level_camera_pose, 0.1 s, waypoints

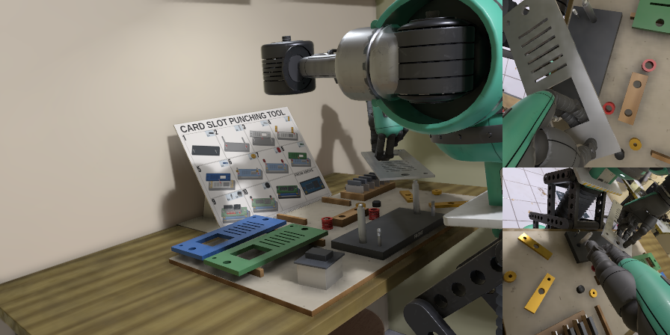R 377 174 1371, 1 100 -1, -10 -1 -100, 30, tips 56 104 74, 27 143 97, 5 153 102, -18 142 101, -40 123 85. L 286 199 1143, -5 80 60, -11 -60 79, 10, tips 17 -44 120, 24 -70 126, 6 -67 124, -10 -43 56, -22 -42 51. Base. Camera 1178, -2 18 98, 100 9 0
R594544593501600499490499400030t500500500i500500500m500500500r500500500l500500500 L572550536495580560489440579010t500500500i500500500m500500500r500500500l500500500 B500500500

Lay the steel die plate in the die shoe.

R594543593501600499490499400029r500503496l501500500 L577549533509582557508443582000t503491497i498516495m500507497
